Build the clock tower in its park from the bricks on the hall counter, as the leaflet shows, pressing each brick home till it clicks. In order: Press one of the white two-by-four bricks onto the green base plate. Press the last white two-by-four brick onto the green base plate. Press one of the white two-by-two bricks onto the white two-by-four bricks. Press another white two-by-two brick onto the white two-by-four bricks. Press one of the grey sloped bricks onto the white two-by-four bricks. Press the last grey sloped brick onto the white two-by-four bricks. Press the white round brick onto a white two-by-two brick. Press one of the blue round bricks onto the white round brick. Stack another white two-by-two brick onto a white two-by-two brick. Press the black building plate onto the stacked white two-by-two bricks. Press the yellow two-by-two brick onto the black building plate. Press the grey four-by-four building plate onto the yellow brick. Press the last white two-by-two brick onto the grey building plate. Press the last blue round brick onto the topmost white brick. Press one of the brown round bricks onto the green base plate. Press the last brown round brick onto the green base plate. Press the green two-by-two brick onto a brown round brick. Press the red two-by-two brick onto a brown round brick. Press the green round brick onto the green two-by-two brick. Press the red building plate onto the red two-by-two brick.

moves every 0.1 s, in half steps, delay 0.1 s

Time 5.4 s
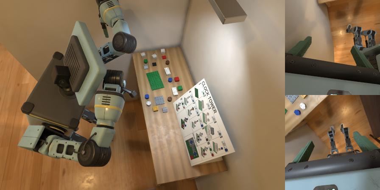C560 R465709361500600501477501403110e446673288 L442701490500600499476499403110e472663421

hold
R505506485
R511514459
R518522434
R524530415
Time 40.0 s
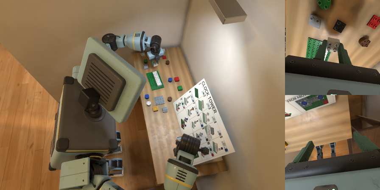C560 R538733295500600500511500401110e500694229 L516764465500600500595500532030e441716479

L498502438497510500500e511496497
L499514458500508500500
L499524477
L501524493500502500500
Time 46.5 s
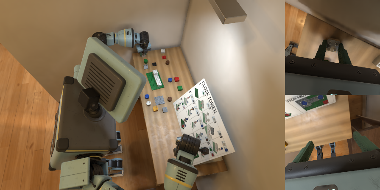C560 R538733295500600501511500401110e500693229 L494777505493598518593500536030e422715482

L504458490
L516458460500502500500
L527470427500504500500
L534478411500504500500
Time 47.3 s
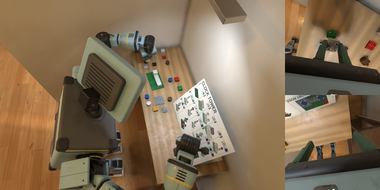C560 R538733295500600500511500401110e500694229 L504766478494598518595500532030e433715480

L538484404
L537486405497504500500
L537484405497504500500
L535484404500504500500
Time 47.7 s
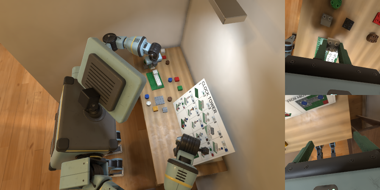C560 R538733295500600500511500401110e500694229 L512762457494598518596500530030e447716477

L535486404500504500500
L533492413
L529502423500502500500
L520522450500504500500e537502478
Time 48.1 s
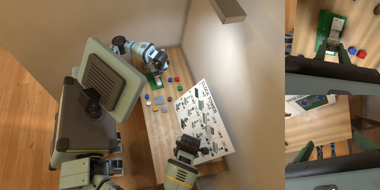C560 R538733295500600500511500401110e500694229 L520760437495598518596500527030e462717469

L511540474e515508490
L503538491
L500530497
L500516500
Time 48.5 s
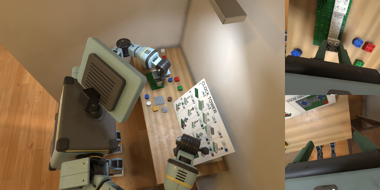C560 R538732295500600501511500401110e500694229 L522767431495598519597500526030e464719468

hold
hold
L499506501
L500510503
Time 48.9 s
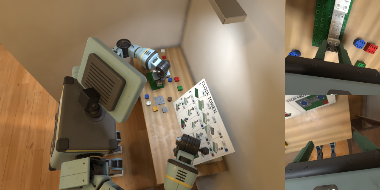C560 R538733295500600501511501401110e500694229 L522769431495598518597500526030e464720468

L500510503
L500508500
L500510500
L500516500
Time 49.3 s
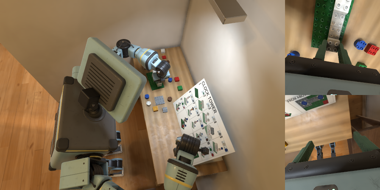C560 R538732295500600501511501401110e500693229 L522770432495598519597499526030e463720468

L500522500
L500526500
hold
hold
L500514500
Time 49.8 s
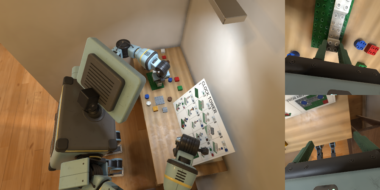C560 R537733294500600501511501401110e500694229 L522770432496598518597499526030e463720468

L500500500
L499494499
L500490497
hold
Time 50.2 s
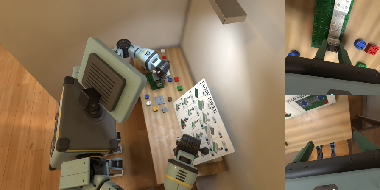C560 R538733295500600501511500401110e500694229 L522769432495598518597500526030e463720468

L500500500
hold
hold
hold
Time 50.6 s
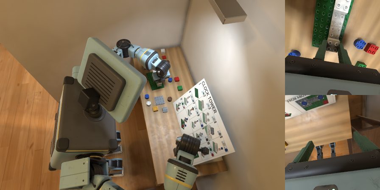C560 R538732295500600501511501401110e500694229 L522769432495598518597500526030e463720468

L500502500
hold
L500506500
L500508500
L500510500
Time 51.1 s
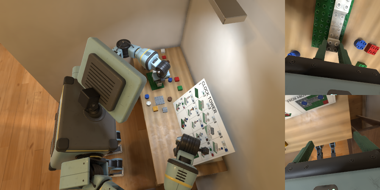C560 R538733295500600501511500401110e500694229 L522770432495598518597500526030e463720468

L500512500
L500518500
L500522500
L500518500
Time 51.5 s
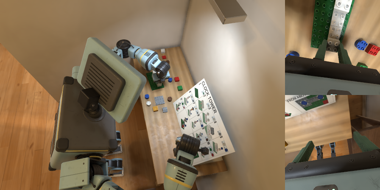C560 R538732295500600501511501401110e500694229 L522771432495598519597500526030e463721468

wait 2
L500510500
L500502500497500500513
hold
L500500500
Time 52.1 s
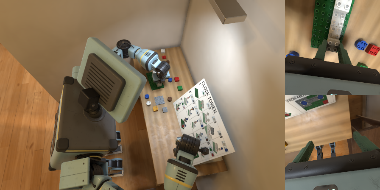C560 R538733295500600501511501401110e500694229 L522771432495598519597500526033e463721468

hold
L500496500
L500478500
L500458497500498500503
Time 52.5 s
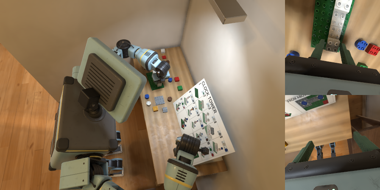C560 R538733295500600501511501401110e500694229 L522770432495598518597500526043e463720468

L502460483500486497500
L505476469497472494500
L504490460497466494500
L506496456497466494500
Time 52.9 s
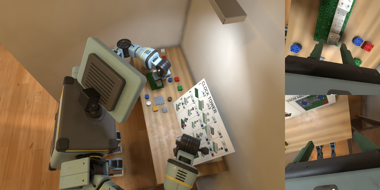C560 R538733295500600501511500401110e500694229 L523763427496599516592498539046e467719466

L506500453496466493500
L506502453496466493500
L506504456497466494500e522500482
L507506455497466494500e522496482
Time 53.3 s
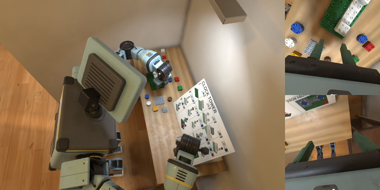C560 R538733295500600500511500401110e500694229 L524763417497599513578495562046e472720462

L506504453496466496500e522492482
L506504453496466496500e521490481
L507504455496466496500e521494481
L504504455496466496500
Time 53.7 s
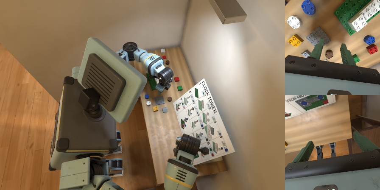C560 R538732295500600501511500401110e500693229 L525764407497599510559494581046e476718458

L504504455496466496500
L507500455496466496500
L507504455496466496500
L506506453496466496500
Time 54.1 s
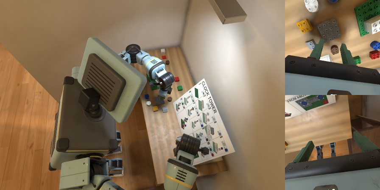C560 R538732295500600501511500401110e500694229 L527765396498600506536495593046e481719453

L506506453496466496500
L504506455494466497500
L506510456496466499500
L507514457496468499500
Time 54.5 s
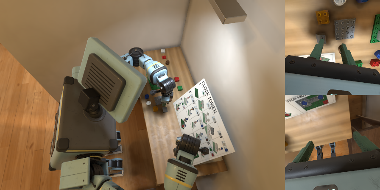C560 R538733295500600500511500401110e500694229 L528766386499600503510497600046e486722447

L505520463496470499500
L503524473496474499500
L502516486499484499500
hold
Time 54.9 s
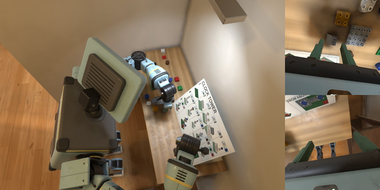C560 R538733295500600501511500401110e500694229 L529771379500600500488500599046e488725443

L500500500
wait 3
L499500501
hold
hold
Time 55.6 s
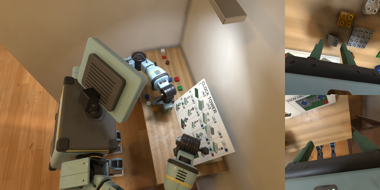C560 R538733295500600501511501401110e500694229 L529771379500600500487500599046e488724443

hold
L499518501
L500534503
L499538501
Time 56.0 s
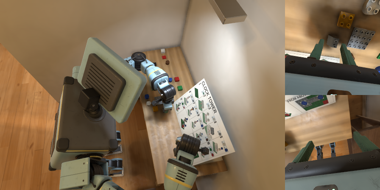C560 R538733295500600501511501401110e500694229 L529775379500600501487499599046e487726444

L500534500
L500520500
hold
hold
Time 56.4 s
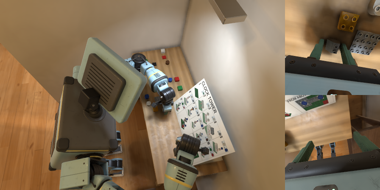C560 R538733295500600501511501401110e500694229 L529779379500600500487500599046e487729444

L500500500499500499460
L500500500499500499460
L500500500500500500463
hold
